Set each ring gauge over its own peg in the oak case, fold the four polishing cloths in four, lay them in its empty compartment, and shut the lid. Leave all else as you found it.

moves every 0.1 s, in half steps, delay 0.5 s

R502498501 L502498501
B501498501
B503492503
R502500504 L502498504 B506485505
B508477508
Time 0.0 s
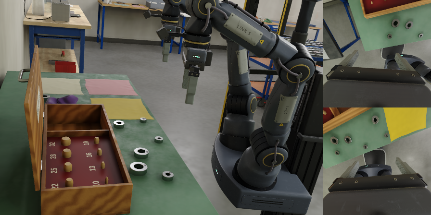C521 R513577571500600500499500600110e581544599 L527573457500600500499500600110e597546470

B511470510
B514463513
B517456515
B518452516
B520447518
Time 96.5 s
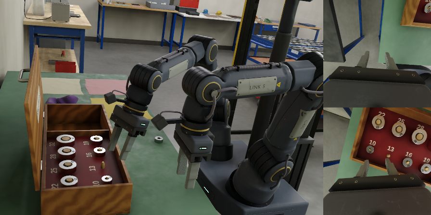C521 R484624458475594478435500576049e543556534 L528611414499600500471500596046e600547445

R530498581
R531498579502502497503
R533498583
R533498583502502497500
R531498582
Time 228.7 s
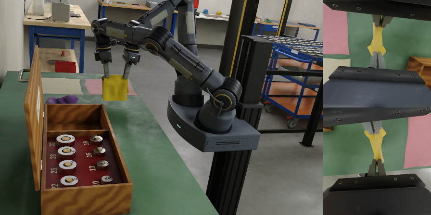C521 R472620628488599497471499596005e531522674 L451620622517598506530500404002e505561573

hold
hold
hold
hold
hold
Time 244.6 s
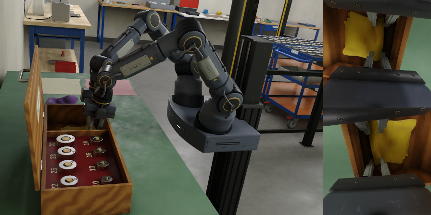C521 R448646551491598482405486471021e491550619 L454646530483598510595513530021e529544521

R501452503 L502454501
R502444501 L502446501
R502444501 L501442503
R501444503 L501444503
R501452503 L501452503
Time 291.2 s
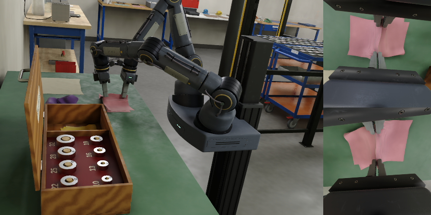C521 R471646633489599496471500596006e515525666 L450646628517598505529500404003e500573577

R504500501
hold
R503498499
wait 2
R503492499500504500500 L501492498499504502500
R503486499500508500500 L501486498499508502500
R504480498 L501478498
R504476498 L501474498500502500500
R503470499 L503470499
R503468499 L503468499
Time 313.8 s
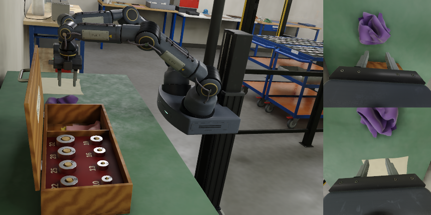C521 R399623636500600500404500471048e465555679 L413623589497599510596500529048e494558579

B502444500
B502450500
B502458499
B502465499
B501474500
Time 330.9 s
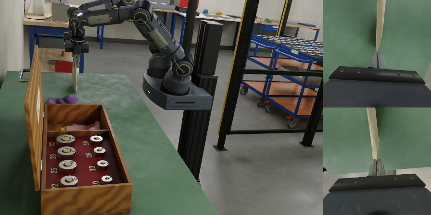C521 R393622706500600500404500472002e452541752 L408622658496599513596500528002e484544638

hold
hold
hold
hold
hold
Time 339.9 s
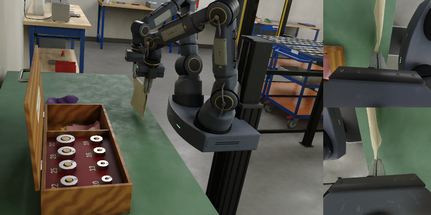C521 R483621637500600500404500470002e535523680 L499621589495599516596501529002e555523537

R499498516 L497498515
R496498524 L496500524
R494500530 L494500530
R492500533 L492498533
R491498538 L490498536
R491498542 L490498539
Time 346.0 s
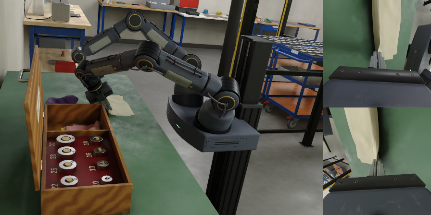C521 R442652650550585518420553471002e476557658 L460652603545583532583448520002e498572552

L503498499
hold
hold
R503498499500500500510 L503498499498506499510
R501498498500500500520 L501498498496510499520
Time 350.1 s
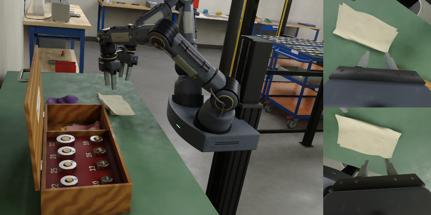C521 R468627648492599493433500574045e531523679 L458627610512599509564499423045e509551555

R510500475499520502500 L494502530500518500500
R509500480499518502500 L494500527502516501500
R507500483499514502500 L496502524502512501500
R506500485499510502500 L496502519500510500503
R506500492500506500500 L497500515
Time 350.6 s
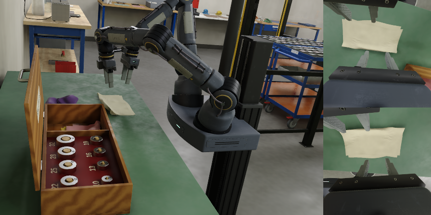C521 R471628638489599495457500590048e530523677 L455628620515599506541500409048e505558564

L498500511
L499498504
R501498498 L502498501500500500503
hold
hold
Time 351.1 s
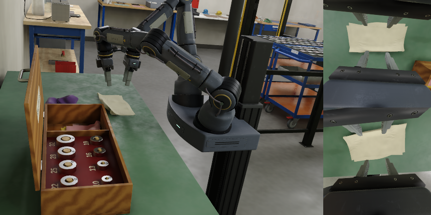C521 R473629634487599496470500595048e529522676 L453629627516599505529500404048e503563572

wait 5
L504498498
hold
hold
hold
R500510500500498500503 L499510497500498500500
R499524502500496500505 L498524496500496500503
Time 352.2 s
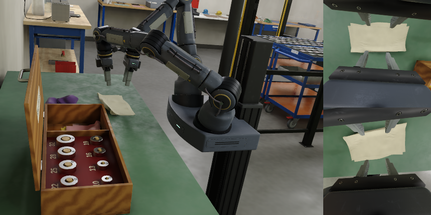C521 R473629634487599496471500596048e528522675 L452629628516599505529500404051e503565574

R496538502500494500500 L496538495500494500500
R496548502502492501507 L495546494500492500504
R494554501502490501500 L495554494502490501500
R494556501500490500500 L495558494502490501505
R496554502500494500500 L496554495500494500500
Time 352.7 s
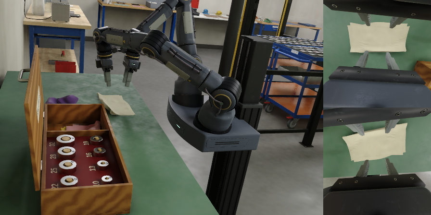C521 R472630634488599496470500595048e527523675 L452630628516599505530500405051e502565574

R498550503500496500500 L497550498500496500500
R500538500 L499538497
R503528499 L501528498500498500500
R503520499 L503520499
R503512499 L503512499
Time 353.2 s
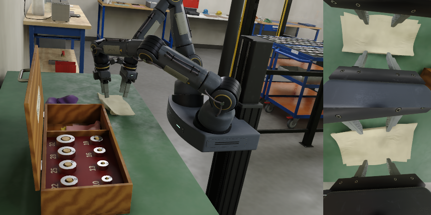C521 R470645635488599495462500592055e516525669 L450645626515599506538500407056e500570573

R501508498 L503508499
R501506498 L503508499
R503504499
R503504499 L501502498
hold
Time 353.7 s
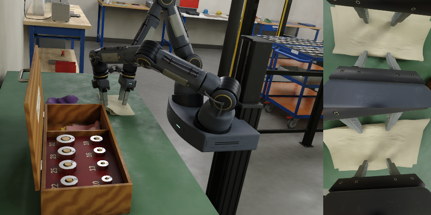C521 R470654635488599495461500592055e507528664 L449654626516599507540500408056e498576573

hold
hold
hold
hold
R503504499500500500493 L504502498500500500492
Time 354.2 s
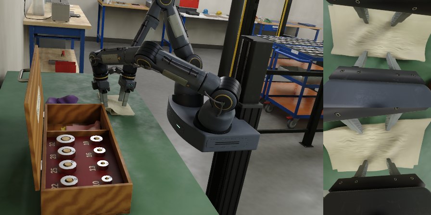C521 R470655635488599495461500592055e506529663 L449655626515599507540500408056e498576573

hold
L501504498
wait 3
R503504499500500500494 L503504499502500501494
hold
hold
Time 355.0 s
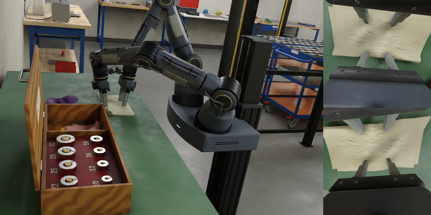C521 R470655635488599495461500592051e506529663 L449655626516599507540500408048e498576573

hold
R503504499500500500493 L503504499500500500494
hold
hold
hold
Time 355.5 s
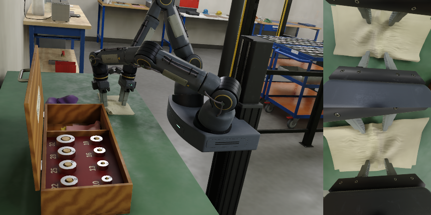C521 R470655635488599495461500592043e506529663 L449655626515599507540500408042e498576573

R503504499501500498494 L503504499500500500494
hold
R503504499500500500500
hold
R503504499500500500494 L503504499500500500494
hold
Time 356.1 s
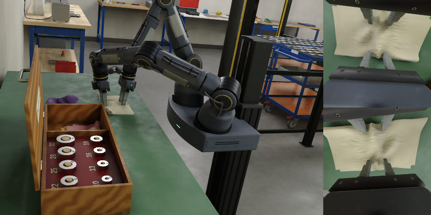C521 R470655635488599495461500592031e506529663 L449655626515599507540500408031e498576573

hold
hold
R503504499500500500493 L503504499500502500494
hold
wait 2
R503504499500500500494 L504504498501500498493
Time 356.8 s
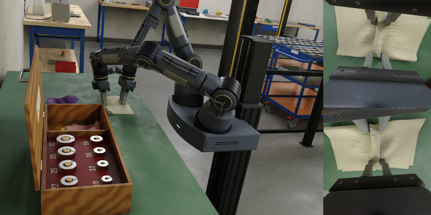C521 R470655635488599495461500592025e506529663 L449655626515599506540500408024e498576573

hold
hold
hold
R503504499500500500496 L501504498500500500497
hold
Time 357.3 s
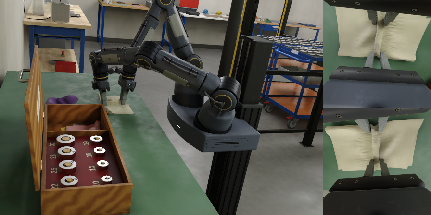C521 R470655635488599495461500592013e506529663 L449655626515599506539500408013e498576574

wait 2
R504504501500500500497 L503504499500500500497
R504504501500500500508
R504506501501500498497
hold
R503504499500500500497
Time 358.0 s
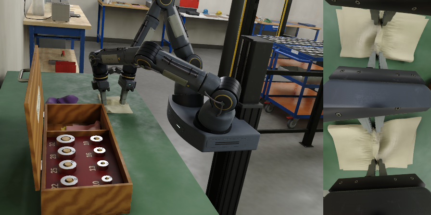C521 R470655635488599495460500592009e506529663 L449655626516599507539500408008e498577573

hold
hold
hold
hold
hold
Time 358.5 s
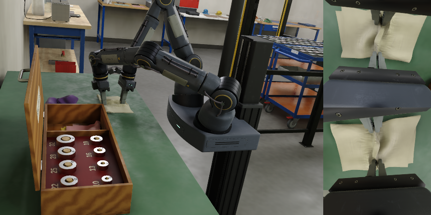C521 R470655635488599495460500592007e506529663 L449655626516599507539500408004e498577573

R504504501501500498508
hold
L503502499
R504502501
hold
L504500498
R504500501
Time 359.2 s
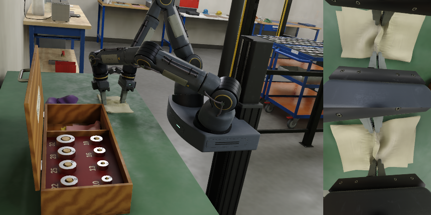C521 R470655635488599495460500592004e506529663 L449655626516599507539500408004e498577574

L501498498
hold
hold
hold
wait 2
R503494499 L503494499
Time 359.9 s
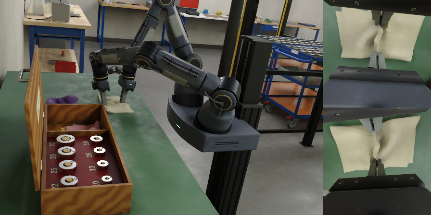C521 R470655635488599495460500592004e506529663 L449655626516598507539500408004e498576573

R503488499 L503488499
R503484499 L503482499
R501480498 L503480499
R501478498 L501476498
R501476498 L502474497
R502476497 L504476498
R502478497 L503478499
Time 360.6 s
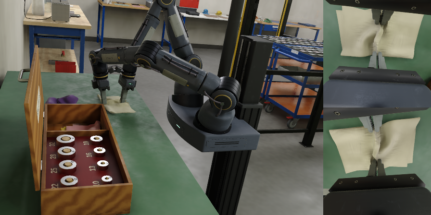C521 R470654635489599495460500592004e507528664 L449654626516598507539500408004e498576573

R503482499 L501482498
R503486499 L501486498
hold
R501498498
hold
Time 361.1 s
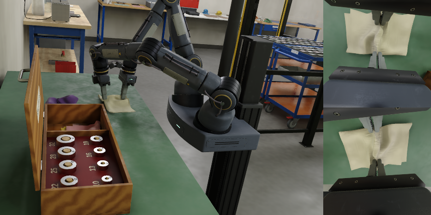C521 R470648635489599495460500592004e512526667 L450648626516598507539500408004e499573573

hold
R503492499 L504492498
R503486499 L504486498
R503480499 L503480499
R503476499 L503476499
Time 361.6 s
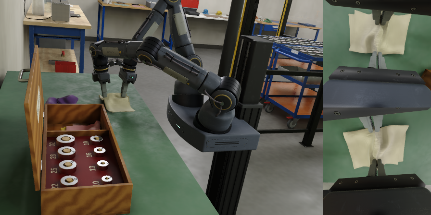C521 R470646635489599495460500592004e514525668 L449645626516598507539500408004e499572573

R502470497 L503470499
R502468497 L503468499
R503464499 L503464499
R503462499 L503460499
R501458498 L501456498
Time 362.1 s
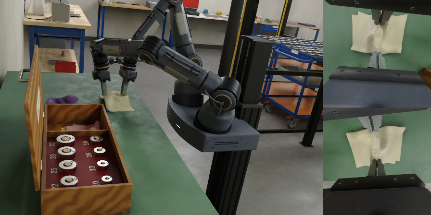C521 R470642635489599495460500592004e516525670 L449642626516599507539500408004e500571573

R501456498 L502458497
R502454501500498500500 L502456497500496500500
R502454501500494500500 L505452496499492502500
R502454501500490500500 L505452496499490502500
R502454501500488500500 L505454493500490500500
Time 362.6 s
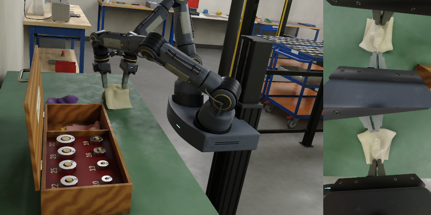C521 R470634635489599495460500592004e523523673 L449634626516599507539500408004e501568574

R498454503502488501500 L505454493500488500500
R499456502502486501500 L506456492500486500500
R502458497500484500500 L507458486500484500500
R503460492500482500500 L511460481500482500500
R503464488500480500500 L513464475500482500500
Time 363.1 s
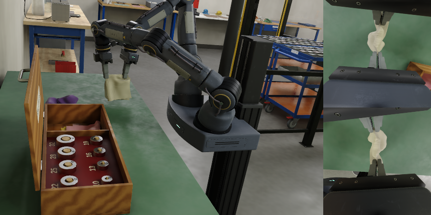C521 R470622636489599494456500590004e531523678 L450622626515599507544500410004e504563574

R504466483500480500500 L514466469500480500500
R505470479500480500500 L517470465500478500500
R504474476499476502500 L518472464500476500500
R506480473499474502500 L519478462500476500500
R506482470500476500500 L519484458500476500500
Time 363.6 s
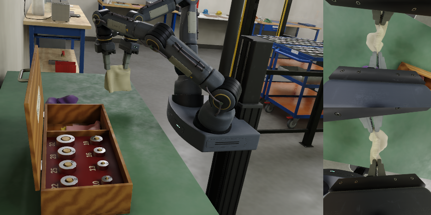C521 R469609635489599493442500582003e536523681 L451609622514599509558500418004e506558572

R507490468500476500500 L522490454500474500500
R505496465500474500500 L524494451500472500500
R507500461499472502500 L525498449499474502500
R507500458499472502500 L523500448499474502500
R502498455500472500500 L518498445500472500500
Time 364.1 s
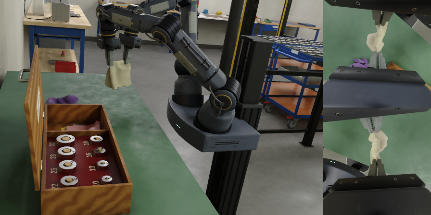C521 R470602629491599490426500567003e536523681 L455602613511599512574500433004e512548561

R494498452500472500500 L513498441500472500500
R488500446499472502500 L509498438500472500500
R484498443499472502500 L505498436500472500500
R480498440499474502500 L502498433500472500500
R477500438499474502500 L498498433499474502500
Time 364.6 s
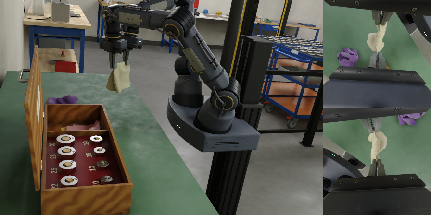C521 R471602619493599488411500546003e532522677 L461602599507599514589500454004e521539548

R474498436499474504500 L492498434499476504500
R471498436500476507500 L489498434499476504500
R468498434500476507500e461512447 L487498430500474507500
R466500433499476509500 L484498431499476509500
R464500432499476509500 L481498432499478509500
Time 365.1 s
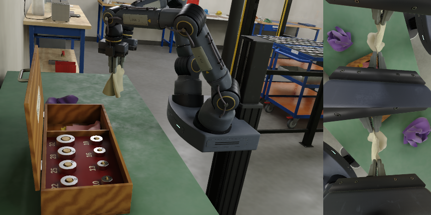C521 R467602604496599486402499521003e521523669 L462602582502599515598501479004e530535539

R462498435499480509500 L478500436499480509500
R459498433498480511500 L475498434499480509500
R459498436498482511500 L474498436498482511500
R460498438498484511500 L472498438498482511500
R460500441497486512500 L471498444498484511500
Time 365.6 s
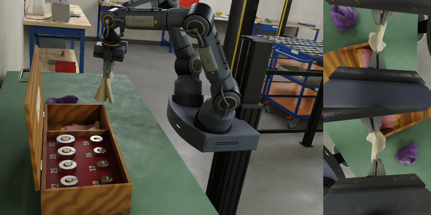C521 R457602585494599485400493497003e510526655 L458601563493599514600507502003e536533532

R462500442497486512500 L470498445498488511500
R462498445497488512500 L470498448498488511500
R463498448496490509500 L472500449496490509500
R463498451496492509500 L470498452496492509500
R467498456496496509500 L471498458496496509500
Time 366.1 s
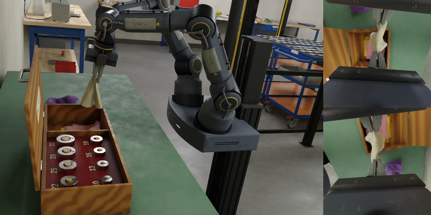C521 R446602567488598483403485480003e500533641 L450601545482598511597516520003e538533528

R469498460496500509500 L471498461498498511500
R473498465498500511500 L473498465498500511500
R477498470499500509500 L475498469497500508500
R479498474497500508500 L478498475498500506500
R482500480497500505500 L482498480498500506500
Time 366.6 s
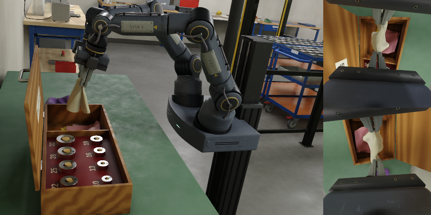C521 R435602552481596478407475472003e494542628 L441601530472596506593525528003e536536525

R483498489497500505500 L485498487498498506500
R486498495 L489498495498500503500
R493498500501500503500 L493498500
L498498503499500502500
hold
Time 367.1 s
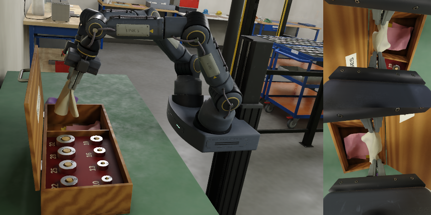C521 R428602543474594476409468472003e492549619 L435602522466594505591531528003e533539523

hold
hold
hold
R502498504
R501498506 L501498506
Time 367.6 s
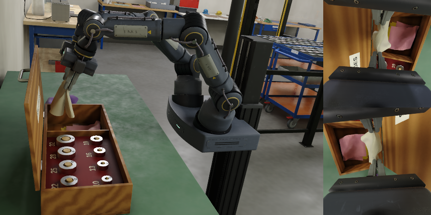C521 R425602541472593476410466472003e491551616 L432602519463593503590535527003e532540522

R501498506
hold
hold
hold
hold
hold
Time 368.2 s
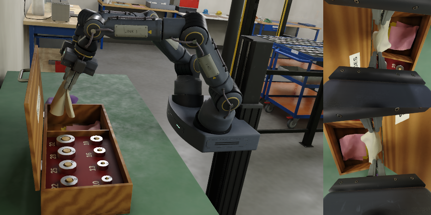C521 R425601541472593476410466472003e491551616 L432602520463593503590535527003e532540522

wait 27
R502500504
R502504504 L502504501
R501510503 L502510501
R497518501499500502500 L499518502501500503500
R496524499497500505500 L494522501499500504500
R491526499497500508500 L488526499498500506500
R487528498499500509500 L485528497497500508500
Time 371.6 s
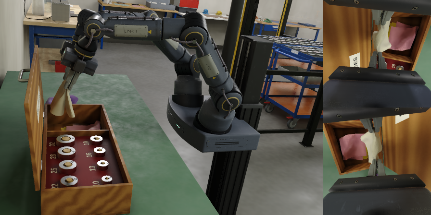C521 R425602541472593476410466472003e491551617 L432602520463593503590535527003e532540523

R483532496498500511500 L483532496496500509500
R482534495497500512500 L482536495497500512500
R481534496495500514500 L482534495495500514500
R482534498495500514500 L483532496495500514500
R484534499494500513500 L484534499495500514500
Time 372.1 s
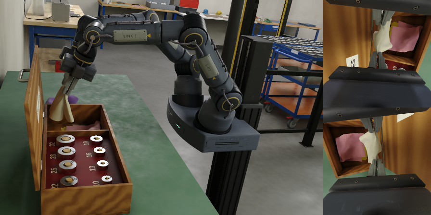C521 R424607541469592474411462473003e491551618 L430607520460592503589537527003e531541522

R484532499497500512500 L485532497497500512500
R487528498498500511500 L488528497497500512500
R492524497498500511500 L492522497498498511500
R502516501497500508500 L499516502497498508500
R507510505497500505500 L504512505498500506500
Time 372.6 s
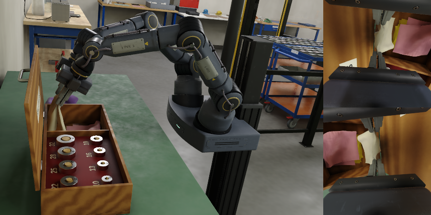C521 R419616539460587472416453474003e490552617 L425616518452588500585546526003e529543520

R511504505498500503500 L511504505
R515502506 L515500506
R522502507 L522502507
R524502511 L525502510
R525504510 L526502511
